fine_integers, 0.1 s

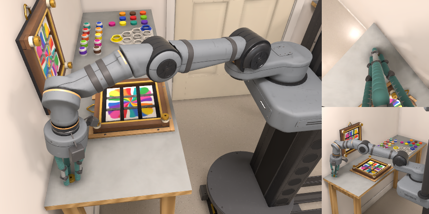R 750 214 19, 16 6 -99, 99 -1 16, 22. Camera 544 667 700, -9 -72 -69, -99 12 0
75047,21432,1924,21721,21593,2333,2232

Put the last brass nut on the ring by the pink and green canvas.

73937,20986,2072,21812,21680,1961,1669
